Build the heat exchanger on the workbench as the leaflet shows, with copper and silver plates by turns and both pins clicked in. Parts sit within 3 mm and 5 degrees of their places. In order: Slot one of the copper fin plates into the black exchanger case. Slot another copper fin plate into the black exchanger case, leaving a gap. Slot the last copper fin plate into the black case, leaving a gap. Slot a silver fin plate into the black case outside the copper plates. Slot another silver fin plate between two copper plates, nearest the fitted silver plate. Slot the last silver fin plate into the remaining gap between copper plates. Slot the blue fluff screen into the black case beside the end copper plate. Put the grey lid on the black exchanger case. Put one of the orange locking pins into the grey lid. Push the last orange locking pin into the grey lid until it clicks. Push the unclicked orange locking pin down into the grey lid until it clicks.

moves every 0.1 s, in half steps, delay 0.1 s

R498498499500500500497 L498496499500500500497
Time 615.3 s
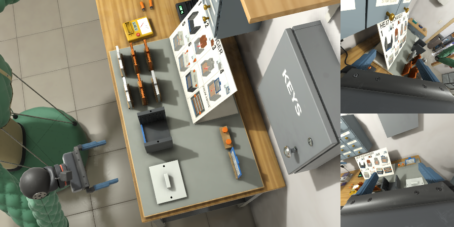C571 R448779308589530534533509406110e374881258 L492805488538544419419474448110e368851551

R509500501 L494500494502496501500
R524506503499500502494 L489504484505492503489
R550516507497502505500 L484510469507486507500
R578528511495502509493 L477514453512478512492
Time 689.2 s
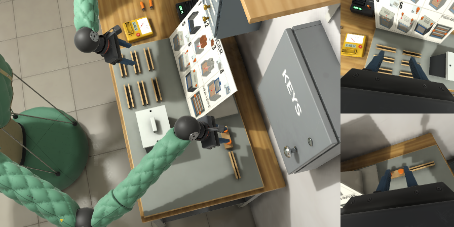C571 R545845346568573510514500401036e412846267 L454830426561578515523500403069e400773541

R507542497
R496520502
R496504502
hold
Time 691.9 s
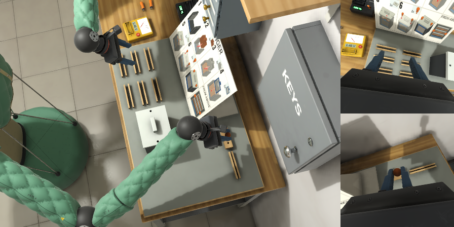C571 R545843347569572509514500401020e413846268 L454830426562577515523500403069e400773541

R424434528
R408462535
R399482539
R393496540
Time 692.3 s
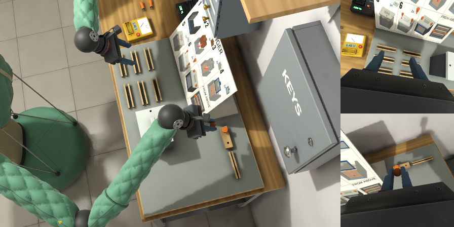C571 R528831353569572509514500401020e412843264 L454830426562577514523500403069e400773541

R393500540
R393500540
R395500541
R392500542
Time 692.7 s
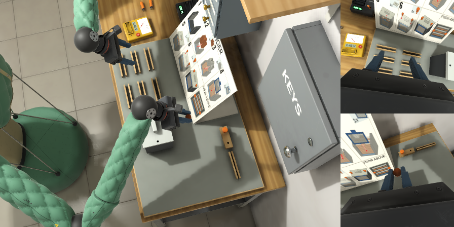C571 R506830361569572509514500401020e408847261 L454830426562578514523500403069e400773541

R393502540
R399508539
R402516536
R424518528
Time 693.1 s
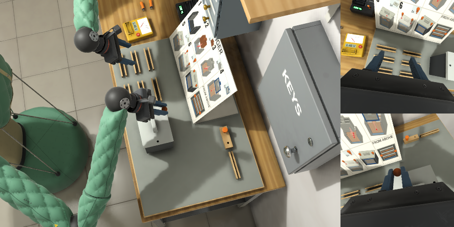C571 R484832369569572509514500401020e405851261 L454830426562578514523500403069e400773541

R448516520
R477508511
hold
hold
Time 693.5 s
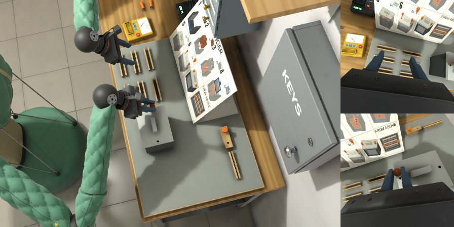C571 R476835372569572509514500401020e404854262 L454830426561578514523500403069e400773541

R497498501
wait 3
R496498500
hold
hold
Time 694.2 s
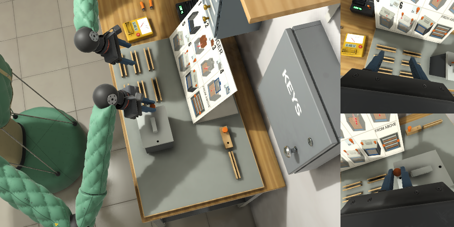C571 R475835372569572509514500401020e403854262 L454830426562578514523500403069e400773541

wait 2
R493496500
R489496498
R488496497499500497500
R488496497
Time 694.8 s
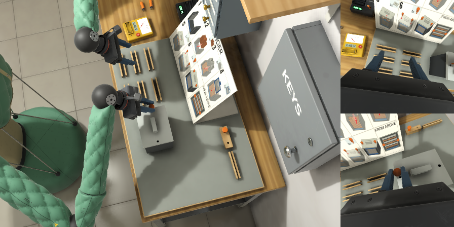C571 R474835372569572509514500401020e403854261 L454830426561578514523500403069e400773541

R489498498
R491500499
R496504500
R497506501
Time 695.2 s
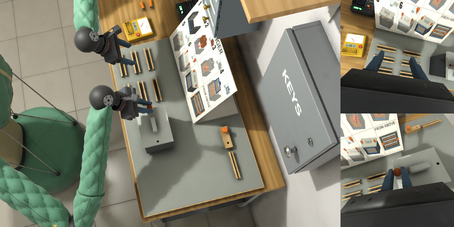C571 R472835371569571509514499401020e402854260 L454830426562578514523500403069e400773541

R497508501
hold
R497502501
R497496501
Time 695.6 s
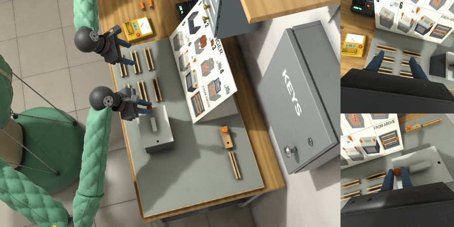C571 R472837371570571509514499401020e401855260 L454830426562578514523500403069e400773541

hold
R497498501500500500500
hold
hold
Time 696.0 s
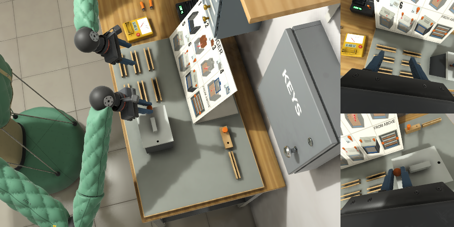C571 R472837371570571509514499401020e401855260 L454830426561578514523500403069e400773541

hold
hold
R497502501
R497506501
R497508501
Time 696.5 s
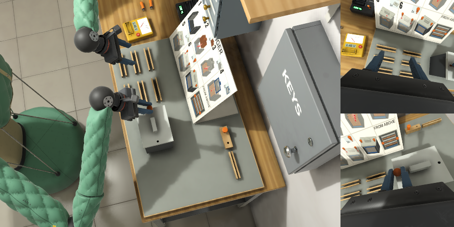C571 R472837371570571509514499401021e401855260 L454830426562578514523500403069e400773541

R498508499
R498510499
R498512499
R497510501
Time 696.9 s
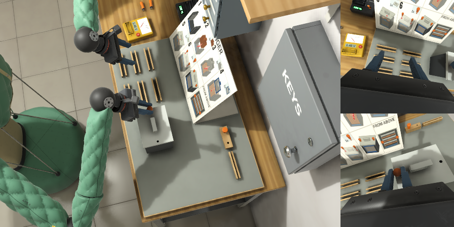C571 R472839371570571510514500401020e400856259 L453830426562577514523500403069e400773541

R497510501
hold
R498508499
hold
hold
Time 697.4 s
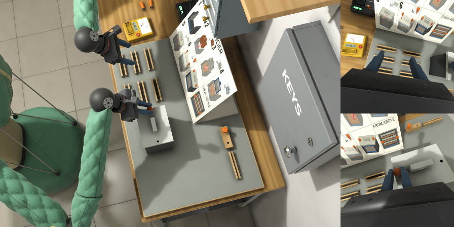C571 R472839371571570510514500401020e400856259 L454830426562578514523500403069e400774541

R498500499
R498494499
R497492501
hold
hold
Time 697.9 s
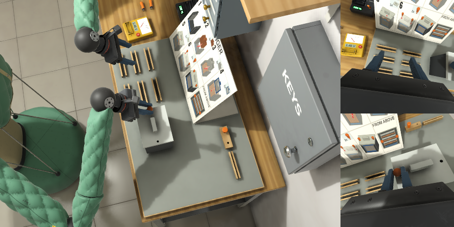C571 R473839371569572509514500401020e400856260 L454830426561578514523500403069e400774541

R496494500501500498516
hold
hold
hold
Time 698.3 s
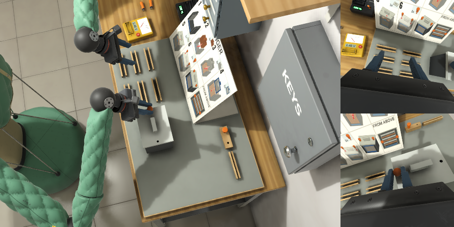C571 R472839371570571510514500401031e400856259 L454830426562577514523500403069e400773541

hold
R500496500
R499480502
R500460500
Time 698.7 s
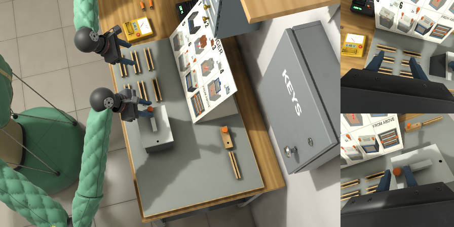C571 R472838371570571510514500401036e400856259 L454830426561578515523500403069e400773541

R512442500500496500500
R529436495500492500500
R558464489500488500500
R584500486500484500500
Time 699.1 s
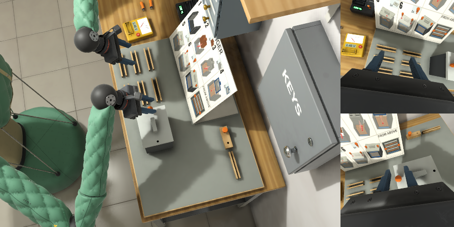C571 R477827370569571512518500402036e404851260 L454830426562577514523500403069e400773541

R599518484500480500500
R599520481500478500500
R599522481500478500500
R595522483500480500500
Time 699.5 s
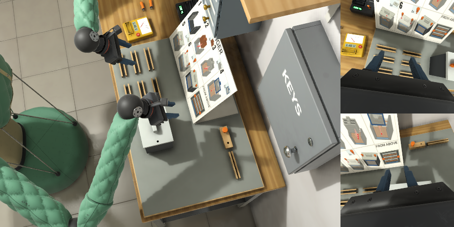C571 R498831367566572522532500405036e404848258 L454830426561578515523500403069e400773541

R598522485501480498500
R598520485501480498500
R597522484500478500500
R598522483500478500500
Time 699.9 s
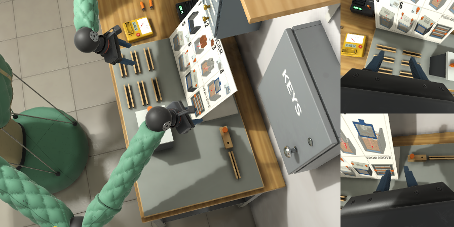C571 R520837363562572532546500411036e407846259 L454830426562577515523500403069e400773541

R595522483501480498500
R592528484501482498500
R576550488499484497500
R555566491499488497500
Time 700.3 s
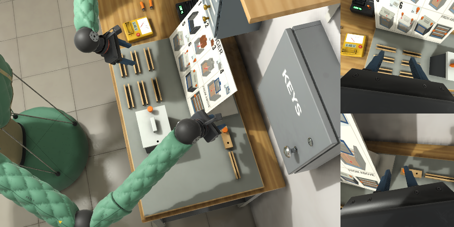C571 R540843359556572541558500419036e412844265 L454830426561578515523500403069e400773541

R527564498
R507544500500498500500
R497522501
hold
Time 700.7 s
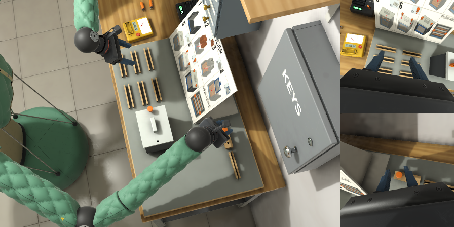C571 R545855358554572543562500421036e412847268 L454830426561578515523500403069e400773541

hold
hold
hold
R499516502
R499532502
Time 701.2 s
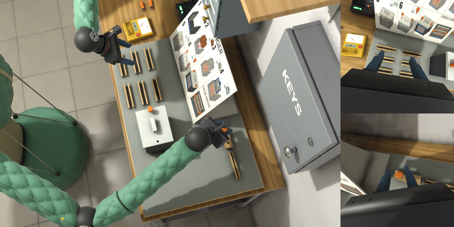C571 R545856358555572543562500421036e412847268 L454830426561578515523500403069e400773541

R499540502
R499532502
R497518501
hold
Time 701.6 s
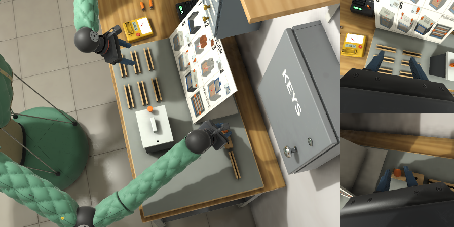C571 R546864358554572543562500421036e411850268 L454830426561578515523500403069e400773541

R497496501
hold
R499498502500500500464
hold
hold
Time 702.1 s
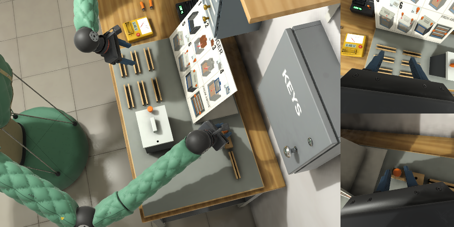C571 R546864358555572543562500421036e410851268 L454830426562577515523500403069e400773541

hold
hold
hold
R497492501
R496478502
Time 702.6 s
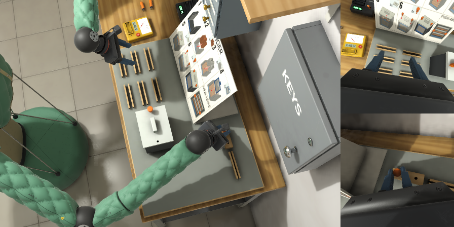C571 R546864358554572543562500421020e410851268 L454830426562578515523500403069e400773541

R494460501
R489432498
R482408496
R465396492
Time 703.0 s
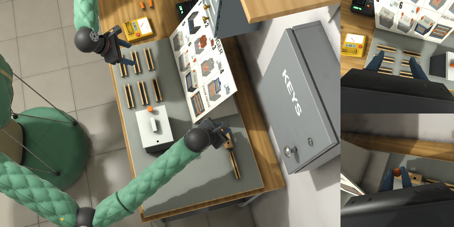C571 R544854358555572543562500421020e411848267 L454830426561578515523500403069e400773541

R450404490
R436414486
R422426482e482488465
R409452479e468500457
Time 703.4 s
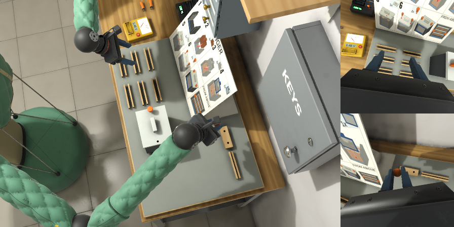C571 R533835355555572543562500421020e410841260 L454830426562577514523500403069e400773541

R400474476e456506449
R395488475
R395496475
R395500475
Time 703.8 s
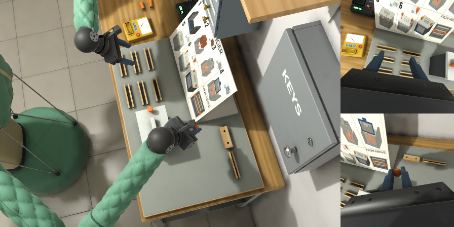C571 R512830350555572543562500421020e400841248 L454830426562577515523500403069e400773541

R397504476
R399510478
R401516477
R425516484
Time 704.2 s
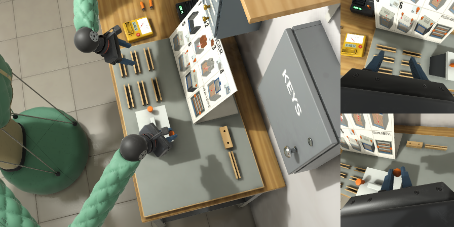C571 R488832344555572543562500421020e382839231 L453830426562577515523500403069e400773541

R450512490
R476508497
hold
hold
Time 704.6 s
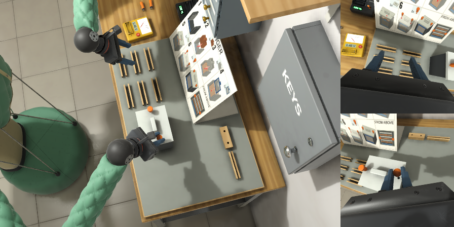C571 R482835342555572543562500421020e377838227 L454830426561577515523500403069e400774541

hold
R494496501
R491498499
R489500498
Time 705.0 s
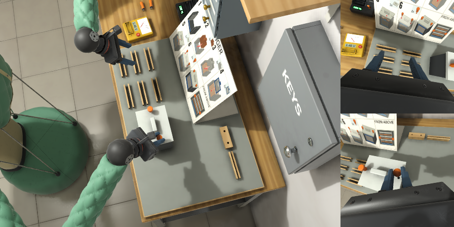C571 R482835342555572543562500421020e377838227 L454830426561578515523500403069e400773541

R488500500
R488500500
R493504500
R496506502
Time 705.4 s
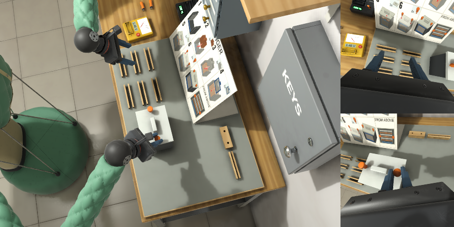C571 R480835342555572543562500421020e375838226 L454830426562578515523500403069e400774541

R498508503
R497506501
R497502501
hold
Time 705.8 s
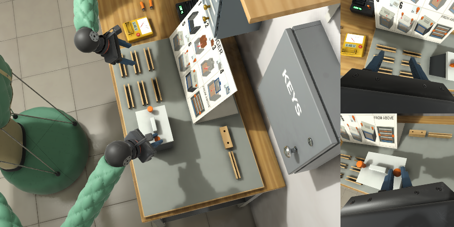C571 R480837342555572543562500421020e374838226 L454830426561578515523500403069e400774541

hold
R497500501
R497502501
R497506501
R497508501
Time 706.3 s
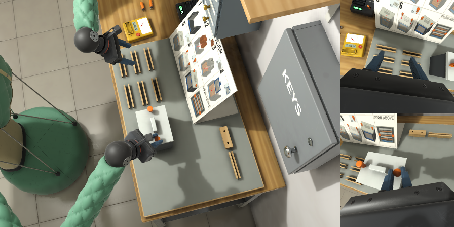C571 R480838342555572543562500421020e374839226 L454830426562577515523500403069e400774541

R497510501
R497510501
R497510501
R497512501
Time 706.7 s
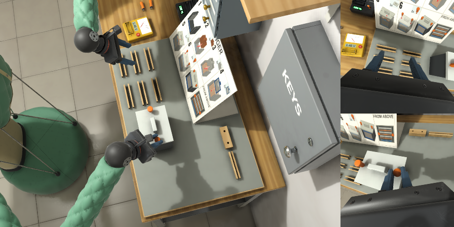C571 R480839342555571543562500421020e373839225 L453830426562577515523500403069e400774541

hold
hold
R499506502
hold
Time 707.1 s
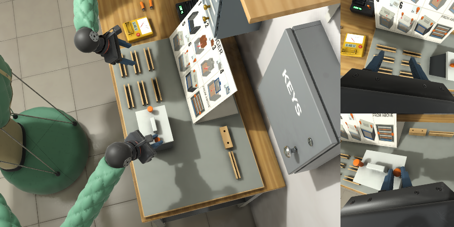C571 R480840342555572543562500421020e373839225 L454830426561578515523500403069e400774541

hold
R497498501
R497492501
hold
hold
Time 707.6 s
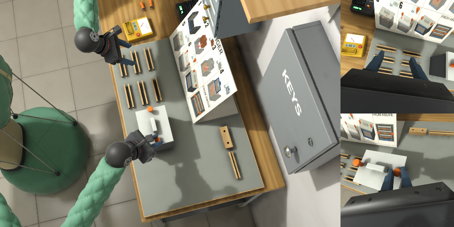C571 R480840342554572543562501421020e374839226 L454830426561578515523500403069e400774541

hold
R497492501499500497516
R497494501
hold
hold
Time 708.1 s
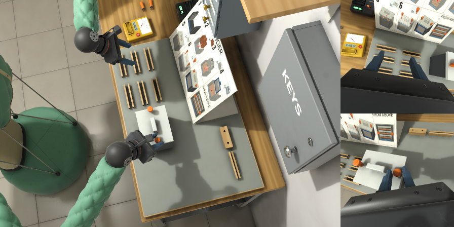C571 R480840342555572543562500421037e374839226 L454830426562577515523500403069e400773541

R498498503
R498494503
R498478503
R496458500500500500507
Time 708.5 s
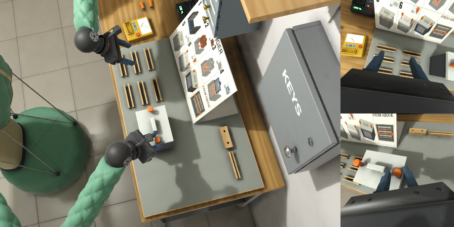C571 R480840342555572543562500421036e374839226 L454830426561578515523500403069e400774541

R494430487
R492410471500500500524
R487410449
R483424428500500500509
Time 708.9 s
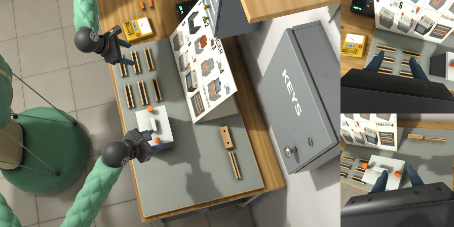C571 R479825338555572543562500421060e374831222 L454830426561578515523500403069e400773541

R479442412
R478464409
R484482427
R489494453
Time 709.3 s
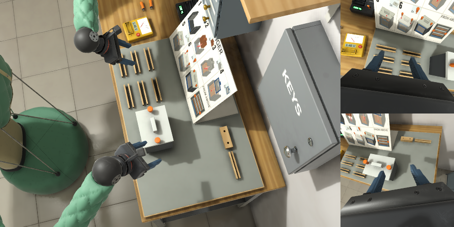C571 R475815321555572543562500421070e363821214 L453830425562577515523500403069e400774541

R494498480
R497498493
hold
hold
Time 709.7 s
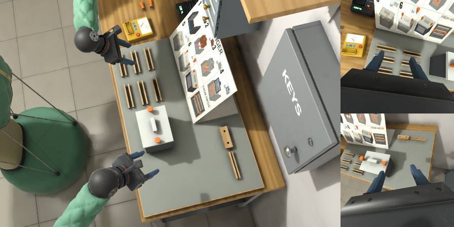C571 R474815315555572543562500422070e357817210 L454830426561578515523500403069e399774541

hold
hold
R497498517500504500497
R497502538500510500500
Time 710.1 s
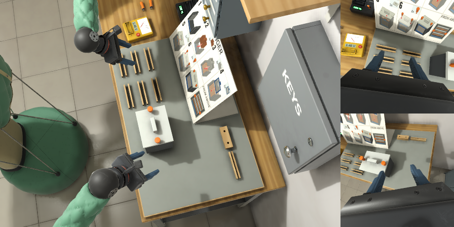C571 R474815315555572543562500421070e357816210 L454830426562577515523500403069e400774541

R497506569498516499500
R497510589498522499500
R496510601500526500488
R493512606500528500482
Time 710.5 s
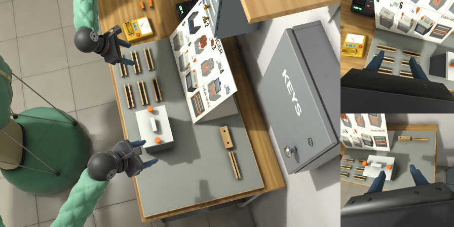C571 R474817327559572537553500415067e368825217 L454830426561578515523500403069e399774541

R492512605498528499500
R494510602498528499493
R493510604500528500500
R493514604500528500495
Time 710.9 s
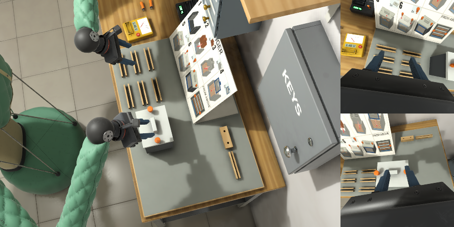C571 R474820349565572524534500406042e389837235 L454830426561578515523500403069e400774541

R492522596500524500500
R495532584500522500500
R496538549
R495536520500504500500
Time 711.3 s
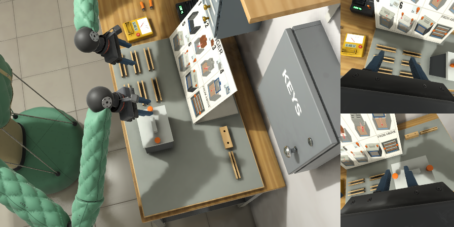C571 R473826371568572510515500401037e406847259 L454830426561578514523500403069e400773541

R494522501
hold
hold
hold
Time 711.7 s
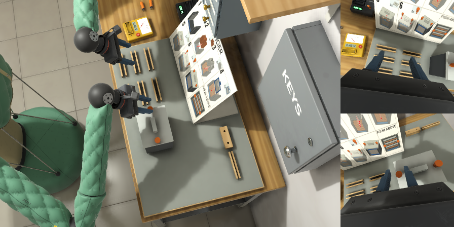C571 R473831371569572510514500401037e405849259 L453830426562577515523500403069e400773541

hold
R499498502
hold
R499498502
hold
